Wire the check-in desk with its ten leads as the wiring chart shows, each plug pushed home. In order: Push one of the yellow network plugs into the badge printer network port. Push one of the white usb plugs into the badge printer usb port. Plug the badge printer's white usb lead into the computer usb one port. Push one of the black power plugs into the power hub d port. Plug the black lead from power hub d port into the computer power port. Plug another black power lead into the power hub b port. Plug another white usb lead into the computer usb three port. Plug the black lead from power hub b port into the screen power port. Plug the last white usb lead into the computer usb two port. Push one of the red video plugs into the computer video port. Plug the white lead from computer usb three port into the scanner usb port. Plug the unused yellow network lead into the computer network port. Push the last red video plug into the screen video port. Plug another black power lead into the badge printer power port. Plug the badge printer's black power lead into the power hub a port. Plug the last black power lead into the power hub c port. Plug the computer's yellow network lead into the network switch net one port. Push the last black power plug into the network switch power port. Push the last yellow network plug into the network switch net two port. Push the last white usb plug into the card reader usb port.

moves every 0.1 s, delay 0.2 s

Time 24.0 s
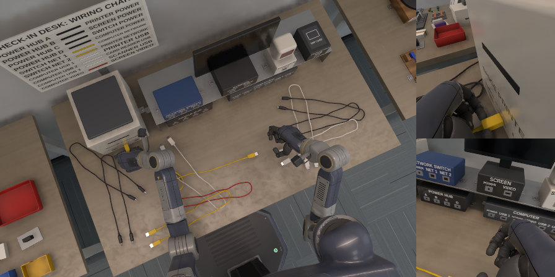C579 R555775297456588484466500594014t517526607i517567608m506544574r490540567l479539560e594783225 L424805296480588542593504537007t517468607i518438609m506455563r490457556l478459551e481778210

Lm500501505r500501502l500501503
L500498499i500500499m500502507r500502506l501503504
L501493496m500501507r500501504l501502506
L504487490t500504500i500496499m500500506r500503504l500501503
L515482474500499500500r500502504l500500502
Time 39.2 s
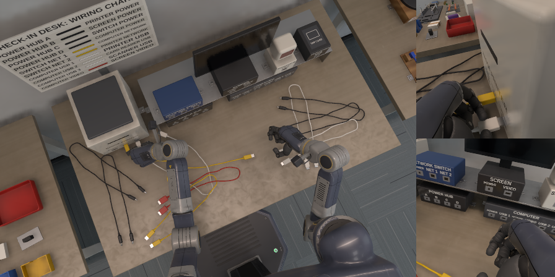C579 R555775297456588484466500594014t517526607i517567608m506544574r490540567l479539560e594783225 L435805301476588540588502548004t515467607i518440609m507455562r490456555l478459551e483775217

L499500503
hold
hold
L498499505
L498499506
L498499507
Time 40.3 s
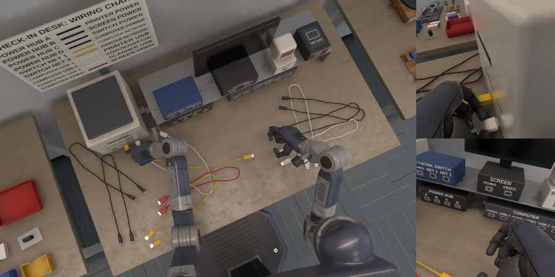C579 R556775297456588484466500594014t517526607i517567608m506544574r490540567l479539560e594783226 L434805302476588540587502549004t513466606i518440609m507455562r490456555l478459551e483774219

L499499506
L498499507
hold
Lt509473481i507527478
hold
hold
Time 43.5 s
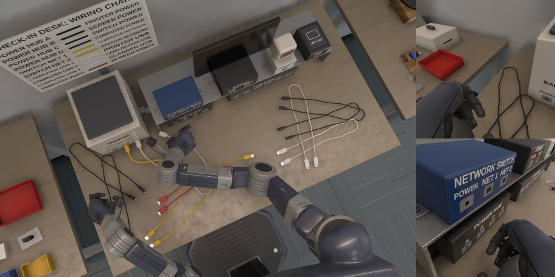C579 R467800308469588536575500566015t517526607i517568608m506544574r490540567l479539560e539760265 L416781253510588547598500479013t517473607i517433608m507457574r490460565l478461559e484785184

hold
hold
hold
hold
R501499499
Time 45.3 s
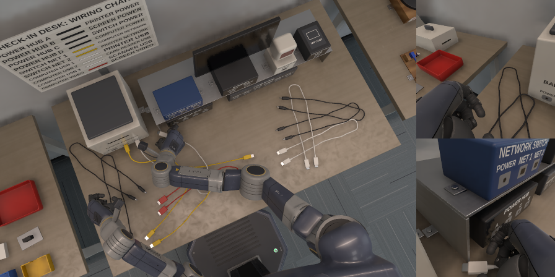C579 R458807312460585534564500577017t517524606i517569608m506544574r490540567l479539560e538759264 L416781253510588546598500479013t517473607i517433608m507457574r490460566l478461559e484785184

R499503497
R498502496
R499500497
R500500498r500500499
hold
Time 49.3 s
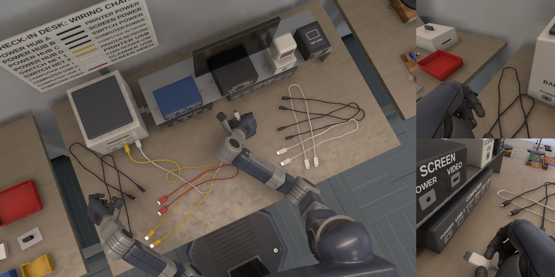C579 R535799329479588542590501544004t521533608i518559609m506545562r490543556l478542550e583779254 L416781253510588546598500479013t517473607i517433608m507457574r490460566l478461559e484785184

R518515533500503499500t498514491i503485491r500501500
R505513527t499516490i503484490m500499500r500500501l500500501
R498508516t500519488i503482488m500499501
R497503506t500519489i504482489
Rt499515492i503485492
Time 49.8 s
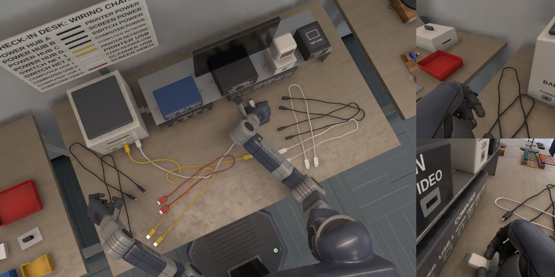C579 R544806343482588543592500539005t520532607i518559609m506545562r490544555l477543550e585777258 L416781253510588546598500479013t517473607i517433608m507457574r490460566l478461559e484785184

hold
Rl501499500
R500499500
R499499503502499500500
R498498506503498499500
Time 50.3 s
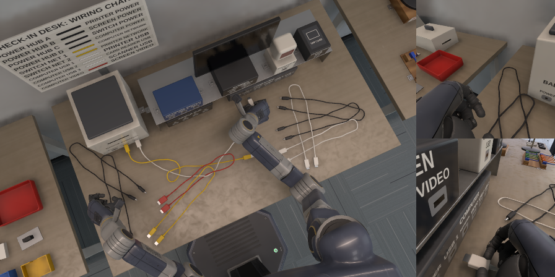C579 R543806343482588543592500539005t520532608i519559609m506545562r490544555l478542550e585776259 L416781253510588546598500479013t517473607i517433608m507457574r490460566l478461559e484785184

R497498507503498499500
R497499506
R498499505501499500500
R498499505
R498499504
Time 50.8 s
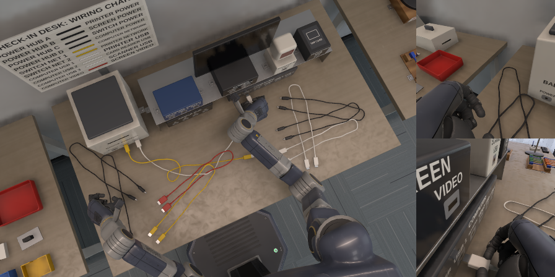C579 R542805347481587546591497541005t520532608i519559609m506545562r490544555l478542550e584776260 L416781253510588546598500479013t517473607i517433608m507457574r490460566l478461559e484785184

R498499503
Rt501518489i503483489r500499500
R499499502t502521487i504481487
Rt503523485i505478484
Rt503526483i505476482
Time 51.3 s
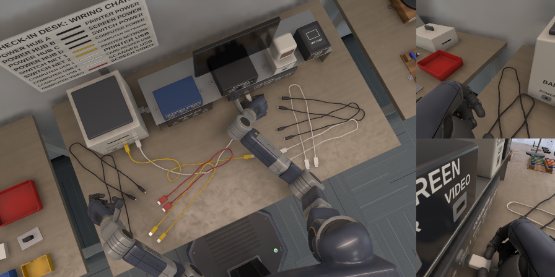C579 R541805348481587546591497541005t519532607i518559609m506545562r490543556l478542550e584775261 L417780253510588546598500479013t517473607i517433608m507457574r490460566l478461559e484785184

Rt504529479i507474479
R499498503
R498497504
R498497506
R497497507
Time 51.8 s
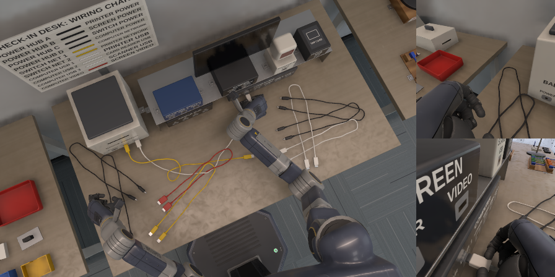C579 R541805348482587546591497541005t519532608i518559609m506545562r490543556l478542550e583775262 L416780253510588546598500479013t517473607i517433608m507457574r490460566l478461559e484785184

hold
hold
hold
hold
hold
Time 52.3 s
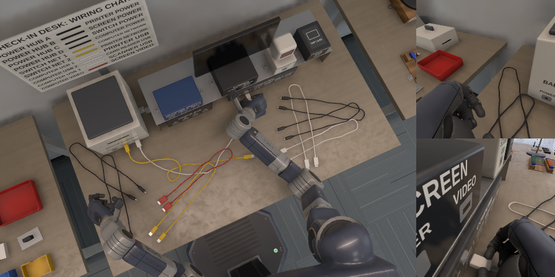C579 R541805349482587546591497541005t519532608i518559609m506545562r490543556l478542550e583774263 L416781253510588546598500479013t517473607i517433608m507457574r490460566l478461559e484785184

hold
R499497504
R499497505
R498497506
R498497506
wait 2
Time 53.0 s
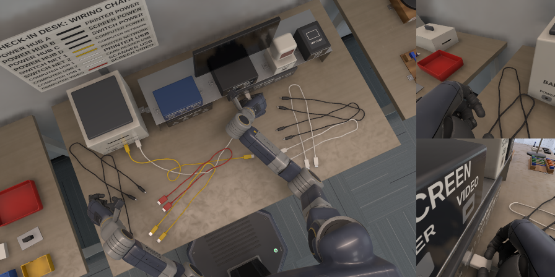C579 R540805350482587546591497541005t519532608i518559609m506545562r490543556l478542550e583774263 L416780253510588546598500479013t517473607i517433608m507457574r490460566l478461559e484785184

hold
R499497505
R498497506
hold
R498497505
R500498501
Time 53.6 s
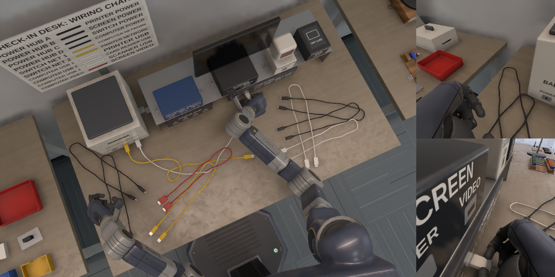C579 R540805350482587546591497541005t518533608i518559609m506545562r490543556l478542550e582774264 L416780253510588546598500479013t517473607i517433608m507457574r490460566l478461559e484785184

R501499497t504523485i505478485
R501500496t501508496i501492496
Rt500499500i500501500
Rt499498500i500502500
Rt499496500i500504500
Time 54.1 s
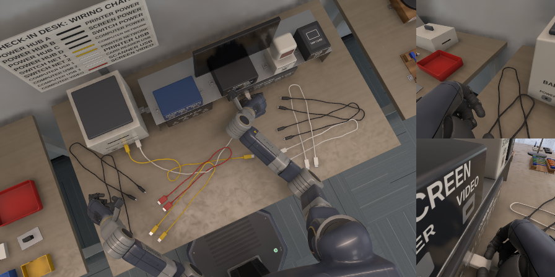C579 R540805350481586547591497542005t519532608i518559609m506545562r490543556l478542550e583775262 L416781253510588546598500479013t517473607i517433608m507457574r490460566l478461559e484785184

Rt499496500i500504500
Rt499497499i499504499m500499505r500498504l501498502
Rt499500499m500498507r500499504l501498505
R501498499i500500499m500499508r500498507
R502494497t500502499m500500506l500499506
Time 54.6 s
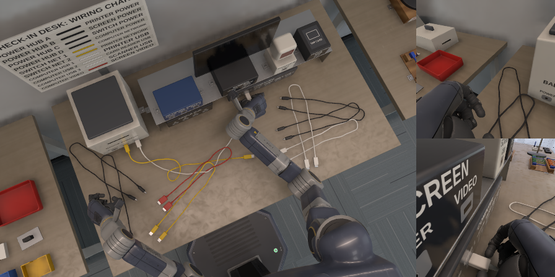C579 R541805349481587546591497542012t518527607i517565609m506544565r490541558l478540552e583775262 L416781253510588546598500479013t517473607i517433608m507457574r490460566l478461559e484785184

R504489492t500500499i500500499m500500505r500500504
R511483478500498500500i500501500m500500503r500500502l500500503e511507485
R519480466500495500500r500500502
R529486468499486500500t500500501l501500501
R536492479498477500500r500500501
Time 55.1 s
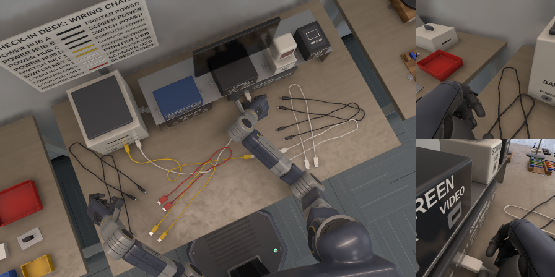C579 R544800342480587546590497544011t518528606i517566608m506543574r490541564l478539559e587778254 L416781253510588546598500479013t517473607i517433608m507457574r490460566l478461559e484785184

R539496492499473500500r500500501
R538499500499471500500
R537501504499470500500
R538502506500470500500
R540506506500471499500e520497507
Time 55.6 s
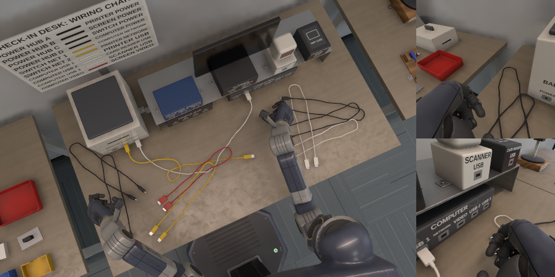C579 R563797335462588529561500579011t518528607i518566608m506543574r490540566l479539559e588784229 L416781253510588546598500479013t517473607i517433608m507457574r490460566l478461559e484785184

R540508506500474499500
R533508504500482500500
R522506502500491500500
R511503500
hold
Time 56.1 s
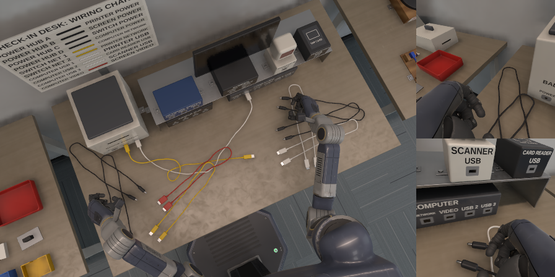C579 R582801338454588510521500598011t518528607i518566608m506543574r490540566l479539559e598782233 L417780253510588546598500479013t517473607i517433608m507457574r490460566l478461559e484785184

R500500499 L500500499
hold
hold
hold
R499499499
R499500499
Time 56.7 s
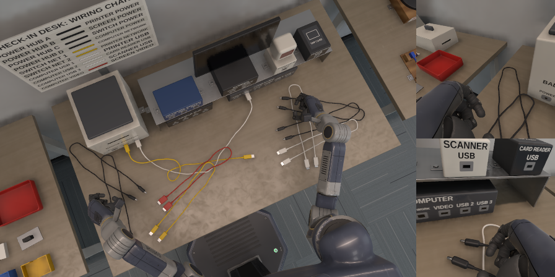C579 R584801338454588510520500598011t518528607i518566608m506543574r490540566l479539559e599782233 L417781253510588546598500479013t517473607i517433608m507457574r490460566l478461559e484785184

R499500499
hold
hold
R494501501t500501500i500499500
R487502503t500504498i500496498r500500499
R483504503t500502500i500498500r500499500
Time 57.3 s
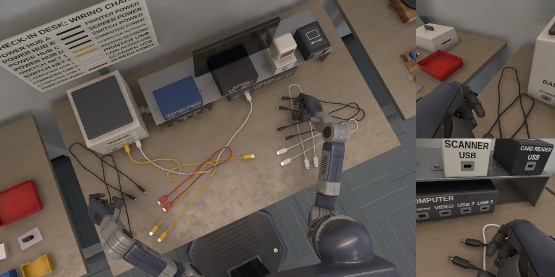C579 R583802338454588510520500598011t518528607i518566608m506543574r490540566l479539559e598782233 L417781253510588546598500479013t517473607i517433608m507457574r490460566l478461559e484785184

R483506503t500504498i501496498m500500499r500500499l500500499
R487511502t500499500i500500501m500500501r500500501l500501500
R493515500t500499501m500500501l500500501
R498514498t500498501l500500501
R500509499
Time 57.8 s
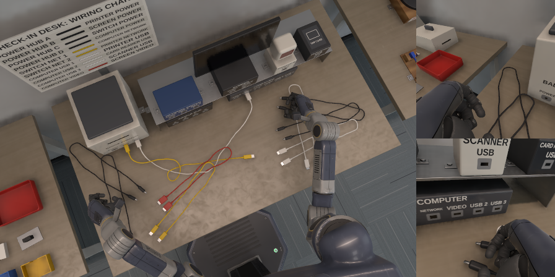C579 R575806340454588509520500598006t518531605i518563607m506543574r490540566l479539559e596782233 L417781253510588546598500479013t517473607i517433608m507457574r490460566l478461559e484785184

R500505499
R500503499
hold
Rr500500499
hold
